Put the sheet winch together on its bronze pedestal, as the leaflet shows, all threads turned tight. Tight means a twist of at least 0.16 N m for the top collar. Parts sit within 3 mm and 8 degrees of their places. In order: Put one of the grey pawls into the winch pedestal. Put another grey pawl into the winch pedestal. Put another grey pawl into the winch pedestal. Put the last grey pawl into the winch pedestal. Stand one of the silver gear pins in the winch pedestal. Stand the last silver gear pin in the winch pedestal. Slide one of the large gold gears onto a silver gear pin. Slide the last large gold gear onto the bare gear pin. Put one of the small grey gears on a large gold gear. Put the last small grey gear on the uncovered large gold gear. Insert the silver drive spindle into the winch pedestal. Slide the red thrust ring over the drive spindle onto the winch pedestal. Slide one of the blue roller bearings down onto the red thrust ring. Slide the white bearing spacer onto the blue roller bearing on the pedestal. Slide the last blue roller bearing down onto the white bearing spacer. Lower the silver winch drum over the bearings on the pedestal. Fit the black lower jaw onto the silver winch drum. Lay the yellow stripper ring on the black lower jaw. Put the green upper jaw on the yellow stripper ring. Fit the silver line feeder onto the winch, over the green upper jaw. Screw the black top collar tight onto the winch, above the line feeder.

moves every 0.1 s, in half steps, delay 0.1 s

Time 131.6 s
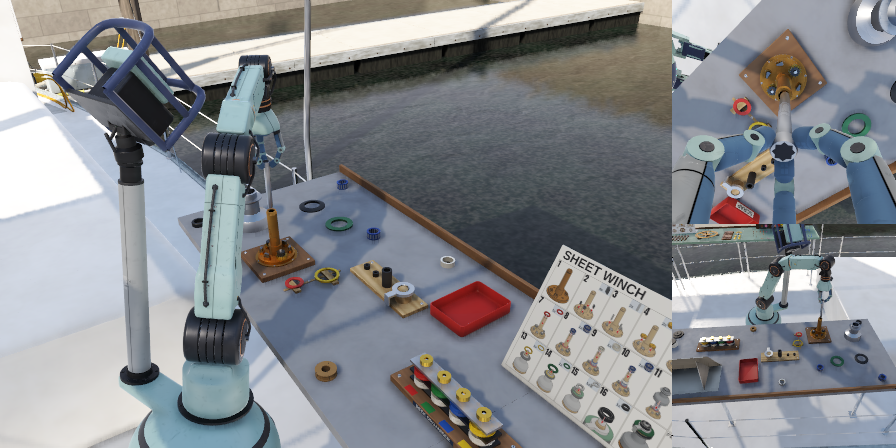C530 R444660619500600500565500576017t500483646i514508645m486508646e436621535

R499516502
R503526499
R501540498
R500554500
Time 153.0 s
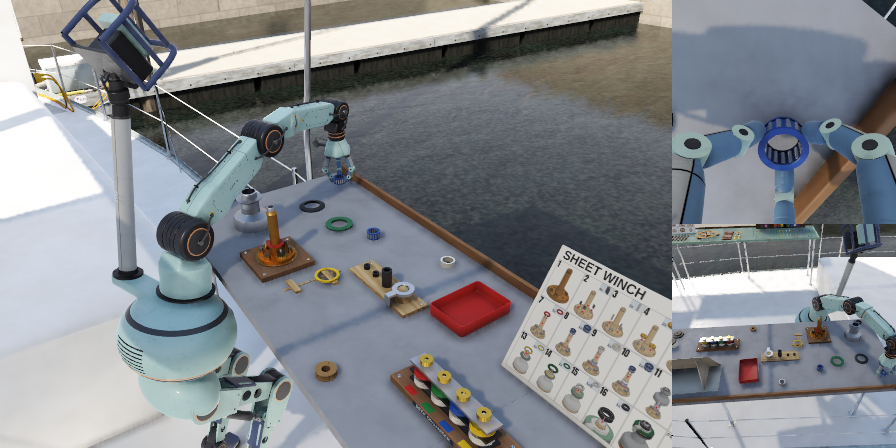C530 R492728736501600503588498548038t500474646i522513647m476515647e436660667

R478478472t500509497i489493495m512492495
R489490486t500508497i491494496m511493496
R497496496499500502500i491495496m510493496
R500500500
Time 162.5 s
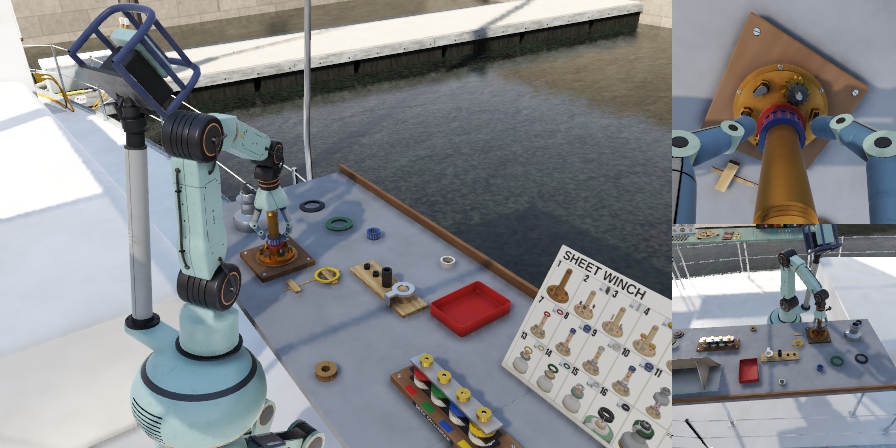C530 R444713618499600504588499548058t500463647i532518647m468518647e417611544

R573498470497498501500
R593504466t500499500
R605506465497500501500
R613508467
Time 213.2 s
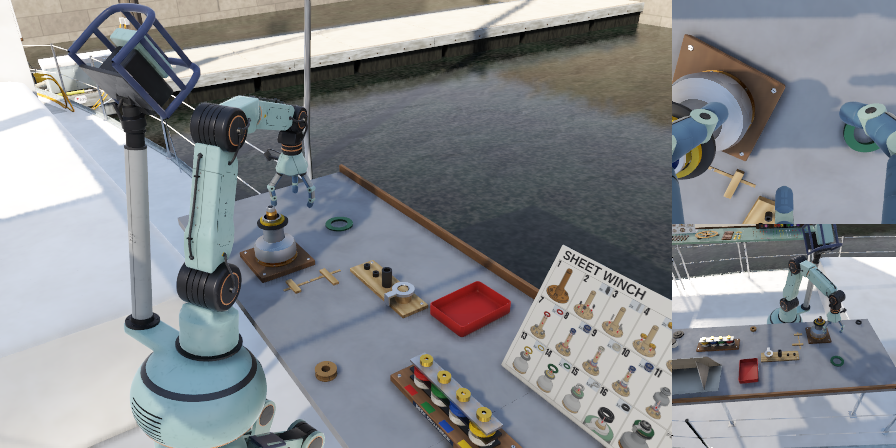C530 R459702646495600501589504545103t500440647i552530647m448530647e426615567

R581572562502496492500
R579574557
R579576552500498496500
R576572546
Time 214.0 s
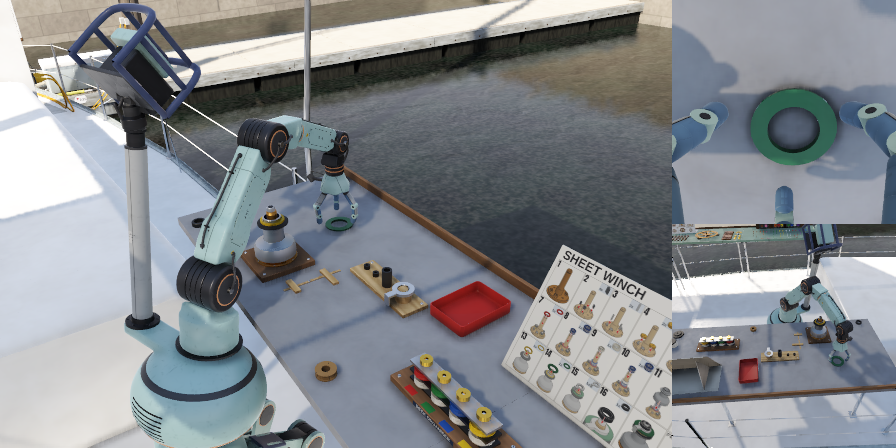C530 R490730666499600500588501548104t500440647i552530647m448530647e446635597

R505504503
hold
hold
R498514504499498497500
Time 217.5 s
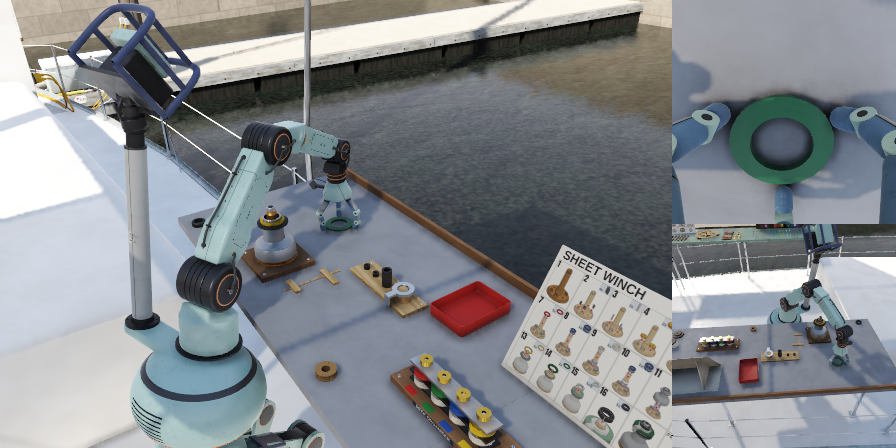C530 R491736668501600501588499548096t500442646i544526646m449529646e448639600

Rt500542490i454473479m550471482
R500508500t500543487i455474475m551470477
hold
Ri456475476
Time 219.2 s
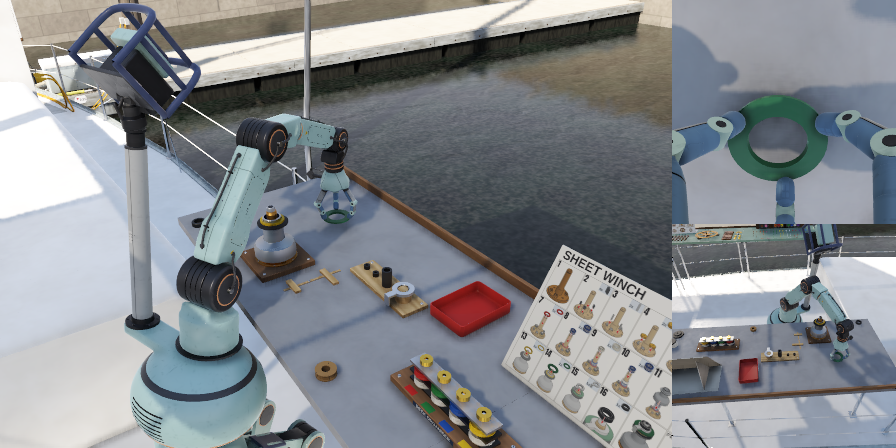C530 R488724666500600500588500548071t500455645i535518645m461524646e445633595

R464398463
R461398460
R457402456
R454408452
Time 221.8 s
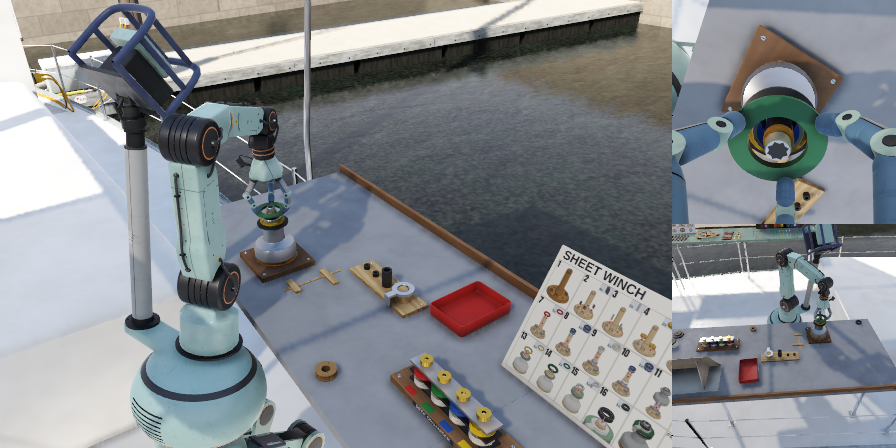C530 R443694620501600501588499548071t500455645i535518645m461524646e416611539

R504516497
R503512499
R500512500
R500508500
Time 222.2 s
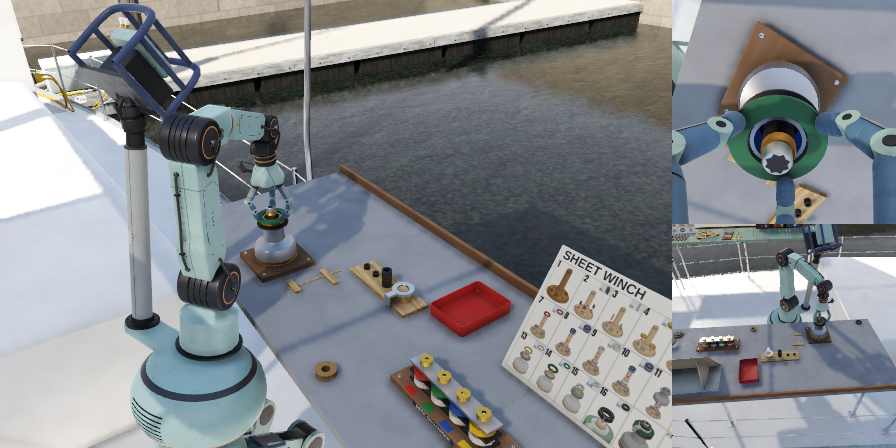C530 R444698620501600501587499548071t500455645i535518646m461524646e416611540

R500504500
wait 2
Rt500531491i462480480m540475482
Rt500515498i480491494m522485494
Rt500495501i505505501m499499501
Rt500488501i514511501m490504501
Rt500486501i517513501m488505501
Rt500485501m487506500
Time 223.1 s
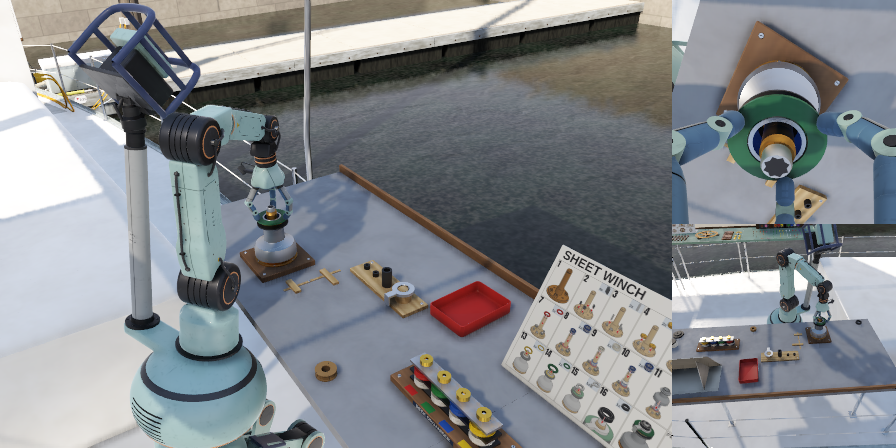C530 R444698620501600501587499548072t500455646i536519646m461524646e416611540

Rt500489500i504502499m494503499
Rt500497500i500499500m500500499
Rt500503500m502499500
Rt500505500
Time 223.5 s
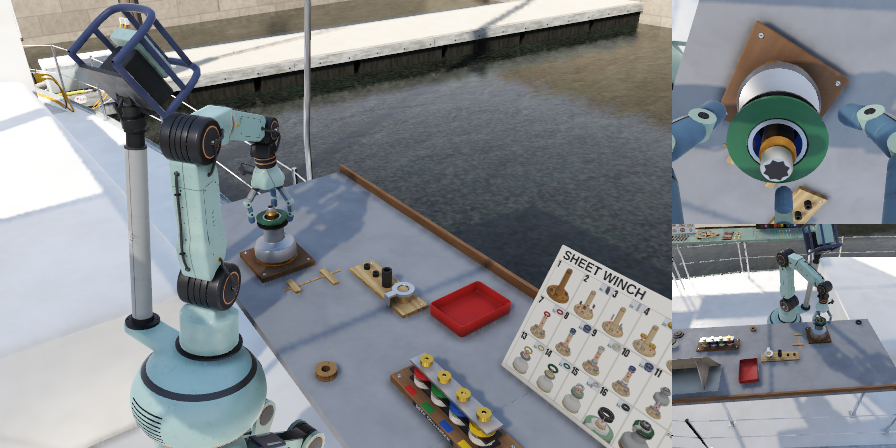C530 R444699620501600501587499548104t500438647i550529646m448529646e416611540

hold
hold
R508484493499496502500t500503500i496498500m505498500
R521468483499492502500t500503500
R547472467501482503500t500503500i496498500m505497500
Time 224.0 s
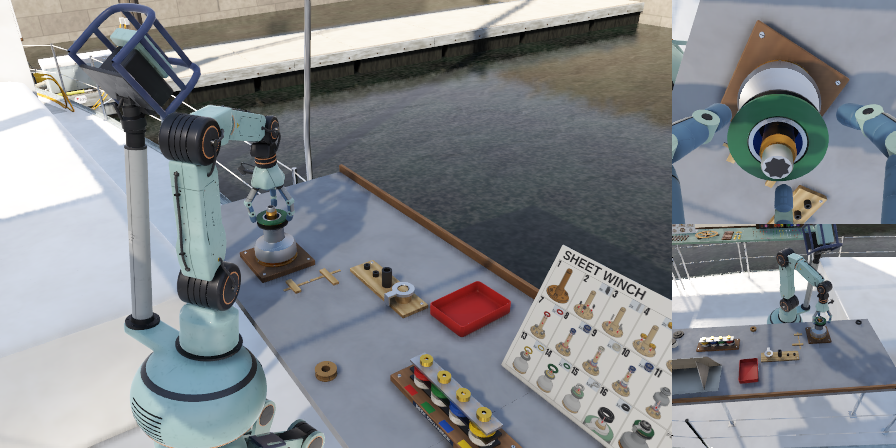C530 R444698619500600501587499549097t500444647i549528647m451528646e416611540

R572484450501472503500t500503500i496498500m503498500
R589498438501468503500
R598512433500466500500t500503500
R599524434499466497500t500503500i495497500m505497500
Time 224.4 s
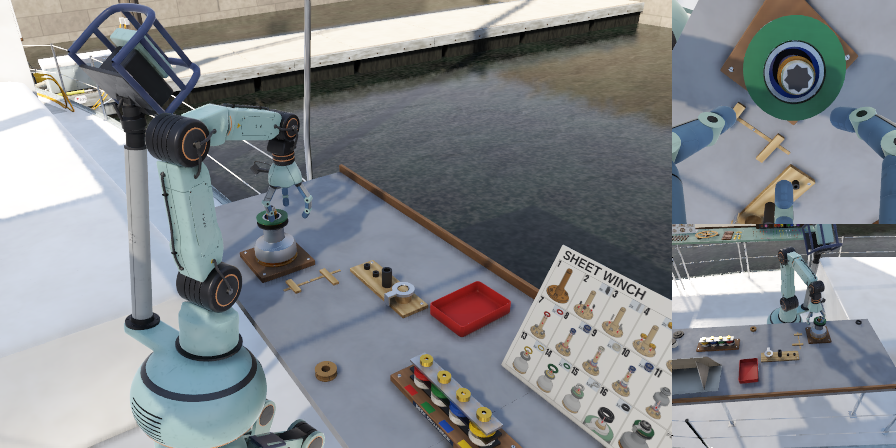C530 R459694609497600502576501565087t500447646i544526647m456525646e409611540

R602532433499466497500t500510499i486492498m514492498
R602538433499466497500t500501500i501500500m499500500
R598538433498466495500
R598540431498466495500m493504501
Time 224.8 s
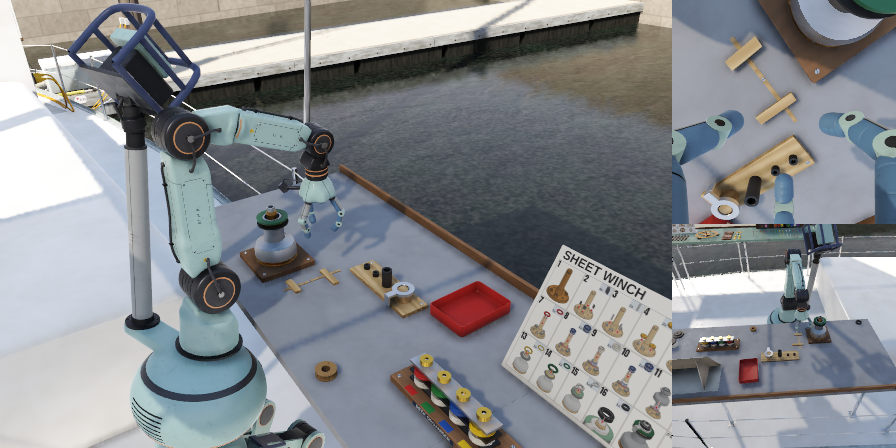C530 R480700595497600502558500582070t500454646i536521646m464521646e410611551

R598542433497468496500i503502500
R601544435497468496500
R599544434497466496500
R598542433497468496500
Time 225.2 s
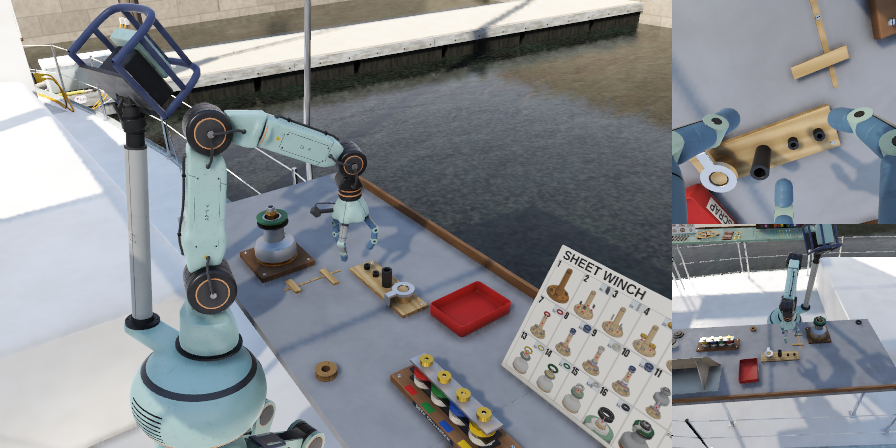C530 R501709580498600501536500593083t500450646i543525647m457525647e424613559

R598542433500468496500
R587538441499470497500
R576532450497474496500
R557526463497482496500
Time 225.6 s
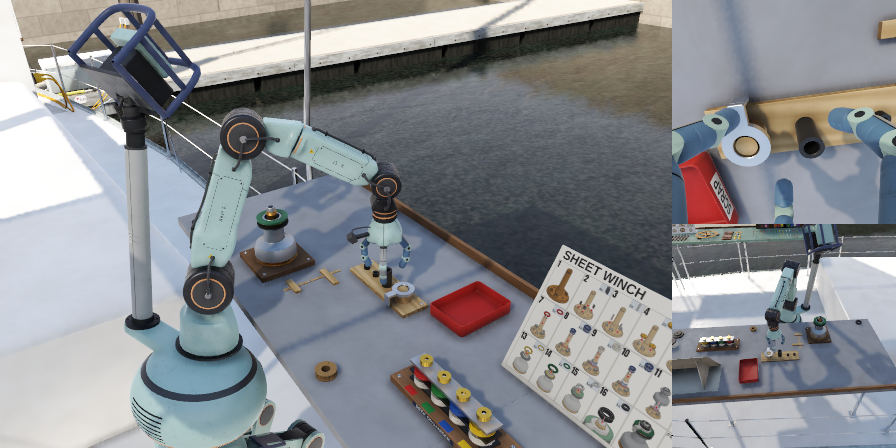C530 R521717565499600501512499599083t500450646i543525647m457525647e443618560

R539518474499488497500
R519508487
R506504496498498499500
hold
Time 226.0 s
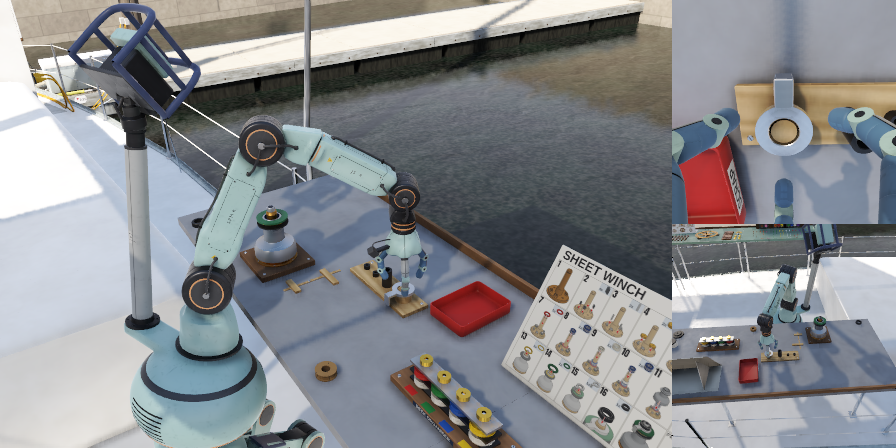C530 R530721559500600500503500600083t500450646i543525647m457525647e451621559

hold
R496514503t500505500i496498500m504498500
R496528503500502500500
R499530502t500505500i496498500m504498500
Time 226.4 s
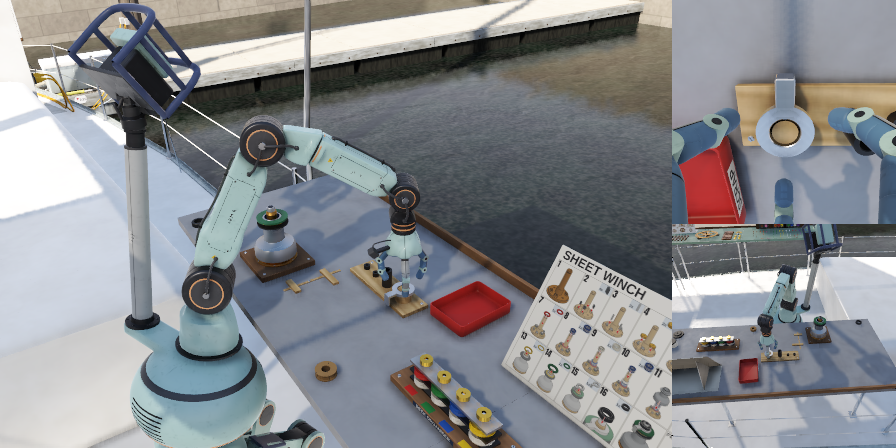C530 R530722559500600500502500600082t500451647i543525647m458524647e451621560

R499524502t500504499i495497499m505497499
Rt500514498i482489496m518489496
R500504500t500506499i493496499m507496499
Rt500496501i504502501m496503501
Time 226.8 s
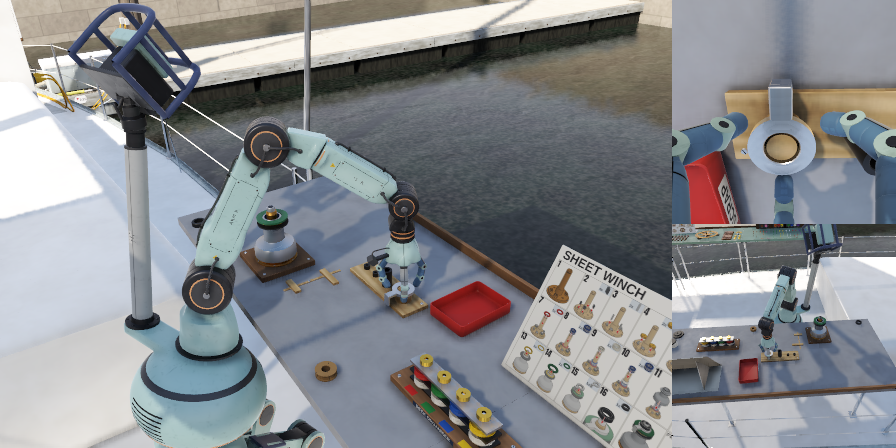C530 R530727560500600500503500600062t500460646i534519646m467519646e453622560

Rt500492501i509506502m491505502
Ri507504501m493504501
Rt500504500i496498500m504498500
R498500499502502501500t500505500i496497500m504497500
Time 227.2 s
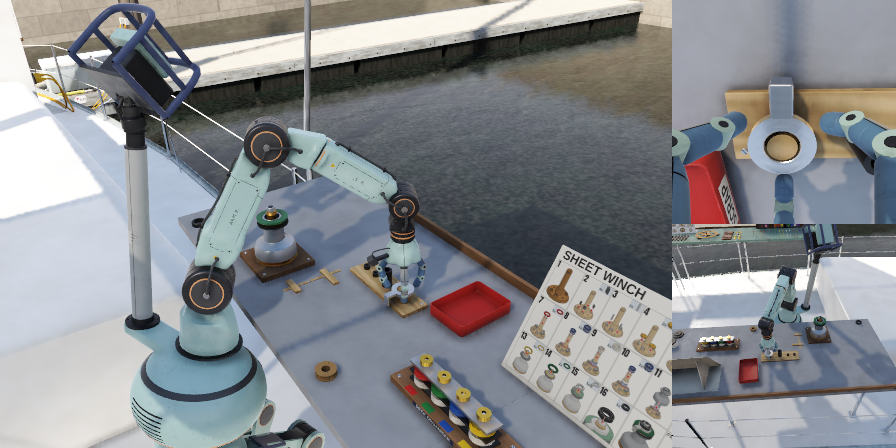C530 R530728560500600500503500600071t500456646i537522647m462522647e453622560

R499500497t500505500i496497500m504497500
Rt500505500i496498500m505497500
Rt500505500i496498500
Rt500505500i496498500m505498500
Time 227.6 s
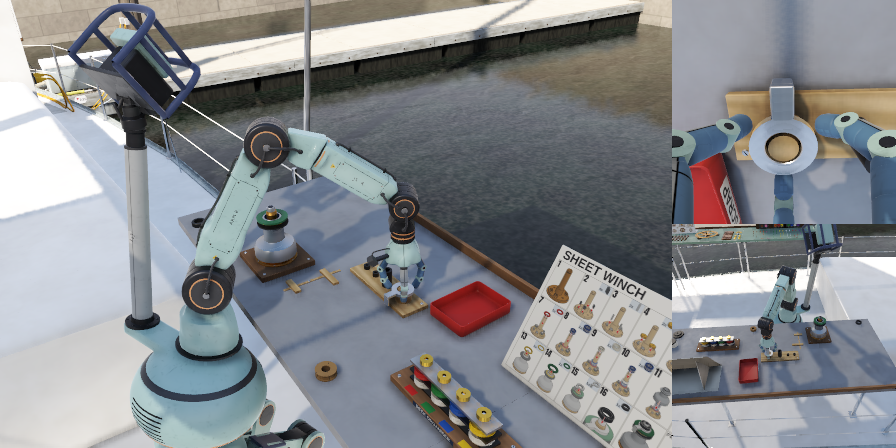C530 R530728559500600500504500600059t500462646i533519647m467519647e453622560

Rt500502500i496498500m500500499
R498498499t500501500i499500500m502499500
R497482501t500506498i492495497m509494497
R496460503t500512496i485491494m518490494
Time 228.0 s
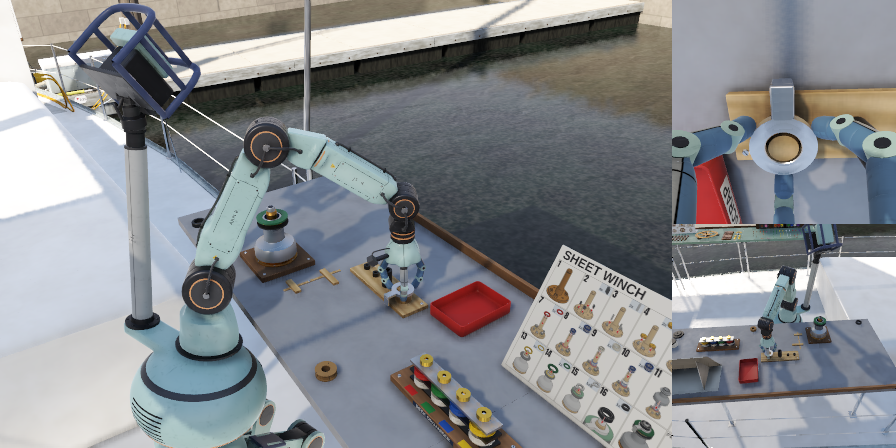C530 R530727559500600500504500600055t500465647i530518647m468518647e453622560

R488442507t500516494i481489492m522487491
R475430515t500513496i485491494m516491494
R458420529t500509498i490494497m509495497
R442416539500500500500t500494505i508504507m492504507
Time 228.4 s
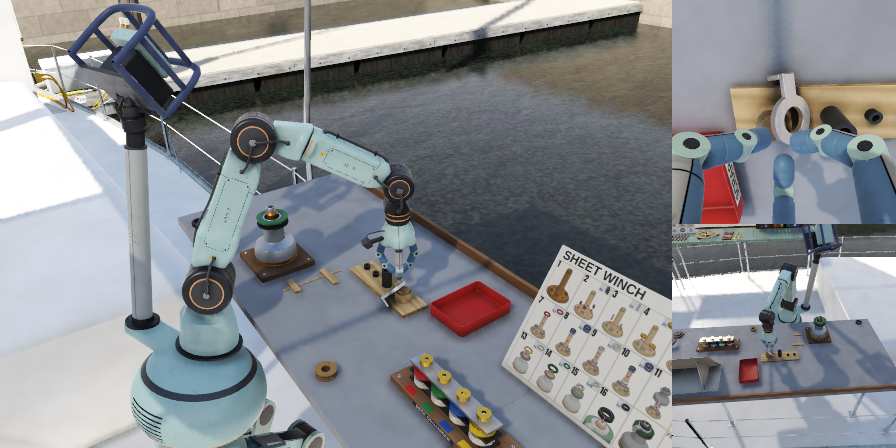C530 R526713562500600500504500600013t500481641i511506639m489506639e446619560

R433420544t500494506i508504508m493504508
R430424547t500497504i505503506
R426428549t500503501i498500502m501499502
R422432554t500506500i495498500m504498500
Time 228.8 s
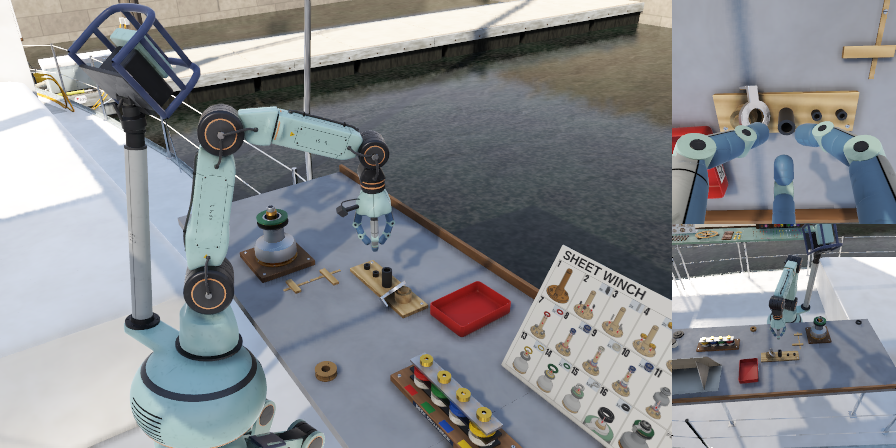C530 R512696572501600500504500600025t500478647i517509647m483510647e429614559

R417440556t500506500i495497500m505497500
R417450556t500505500i495497500m505497500
R413460559t500505500i495497500m505497500
R407470562t500505500i495497500m505497500
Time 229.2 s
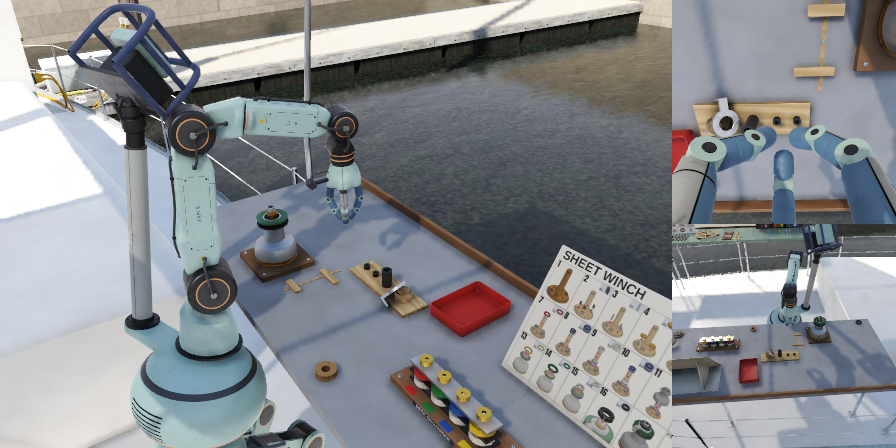C530 R496685583501600500504500600014t500484647i512507647m488507647e413611555

R406484564t500505500i495497500m506497500
R403496565t500505500i495497500m506497500
R403504565t500505500i496497499m505498499
R405510566t500505500
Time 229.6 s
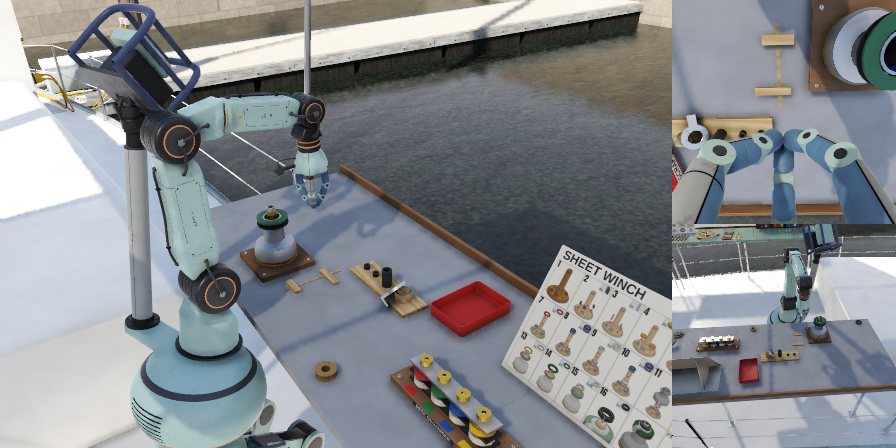C530 R473680598501600500504500600001t500490647i507504648m493504648e404611545

R405518566t500504498i492496496m508496496
R409524563503498504500t500504497
R418530557t500504497
R431534547m507496496
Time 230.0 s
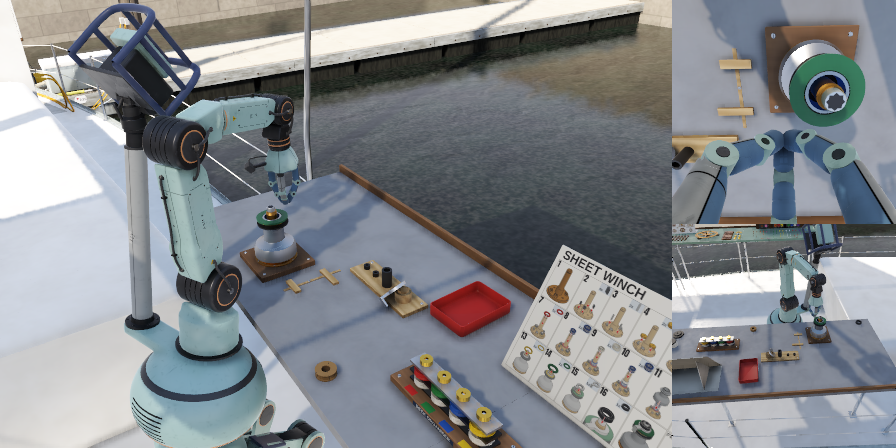C530 R453684612501600500503500600000t500492647i506503648m494503648e409611536

R453530535
R469524523
R484514510i493496496
Rm506496496
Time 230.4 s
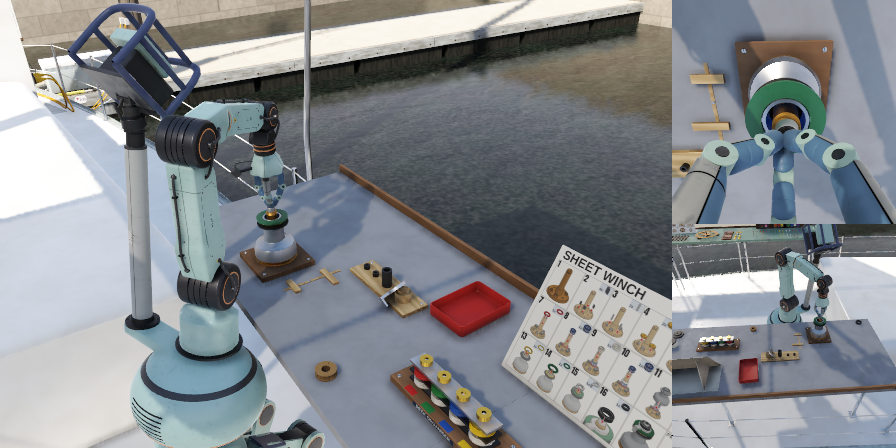C530 R444690619500600500503500600000t500492647i506503648m494503648e415611537

R500502500500500500500i494497496
hold
hold
hold
hold
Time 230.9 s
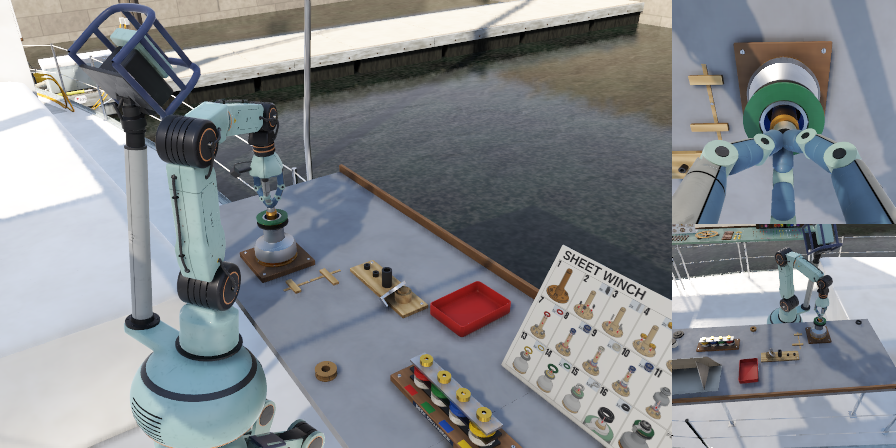C530 R444690619500600500503499600000t500491647i506503647m494502647e415611537

R504484497498498499500t500500499i498499498m502499498
R512472493497494496500t500483502i515508502m485509502
R531486481494488493500t500467501i532519501m468519501
R551508471487480490500t500467500i536521499m464521499
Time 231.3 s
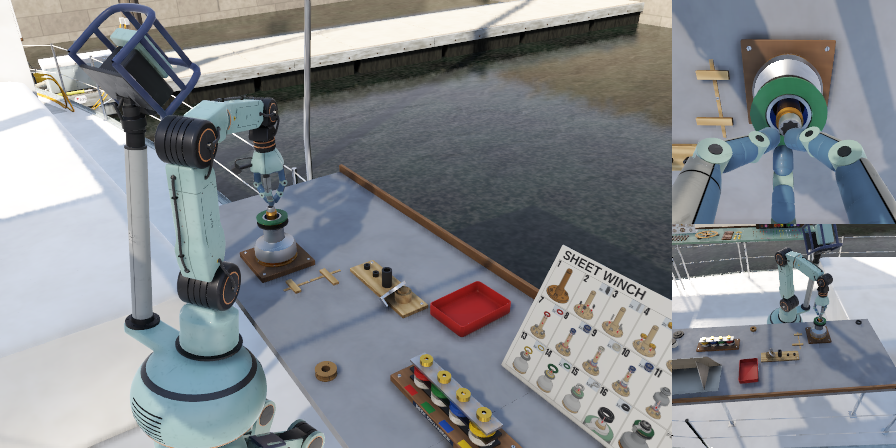C530 R446686617502600499500501600016t500482648i513506648m487507648e415611536

R574526460480470486500t500475498i525515498
R589538451475464482500
R594544445471462482500
R594546445471464482500m499501500
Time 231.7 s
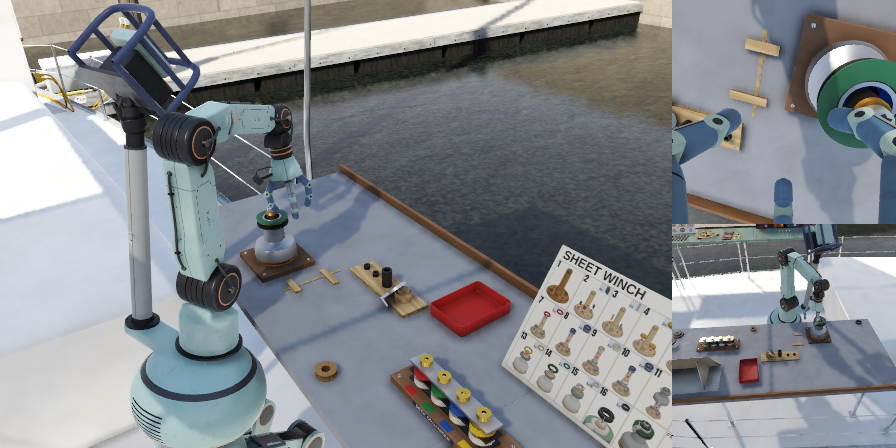C530 R463692607514598486478517596084t500451647i544525647m457524647e413611540

R592540446470464484500i499500500
R589538447469466486500m501500500
R590538449470468488500
R586538452470468488500
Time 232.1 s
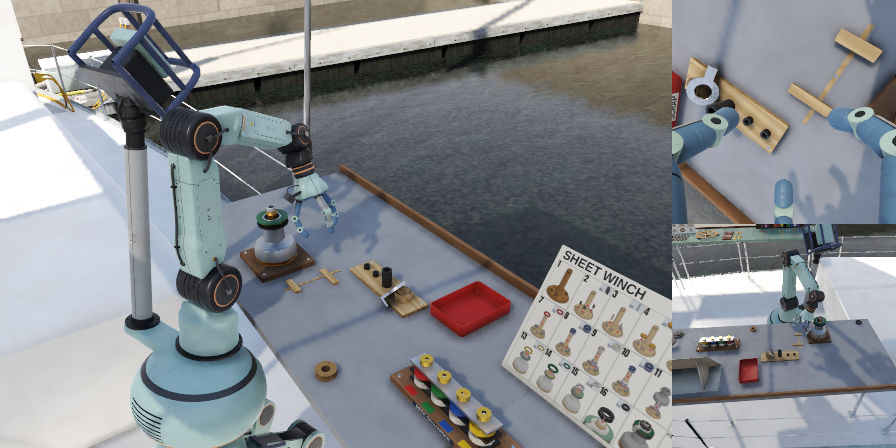C530 R483701595528591471457539581084t500450647i543525647m456525646e415611548

R582538452469470490500
R579538453468472492500
R577536454470474493500
R573534457472476494500
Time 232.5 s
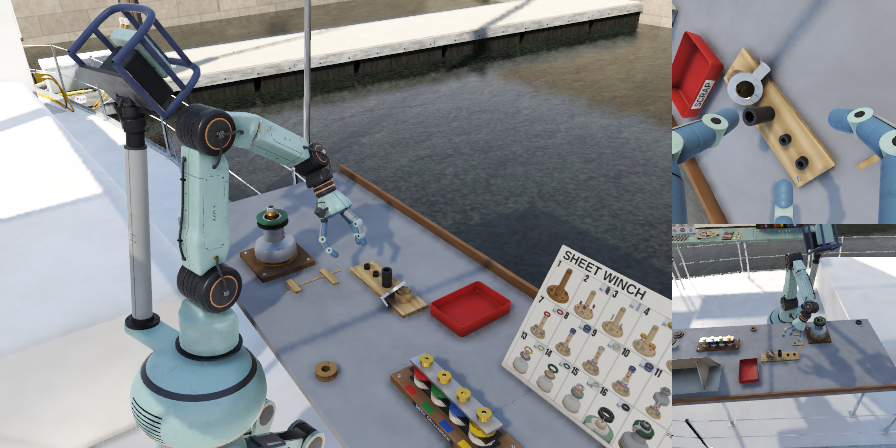C530 R501709584540582458444558559084t500450647i543525647m457525646e421612557

R570534460473480496500
R570534460473480496500
R566534462475482497500
R556532464478484496500
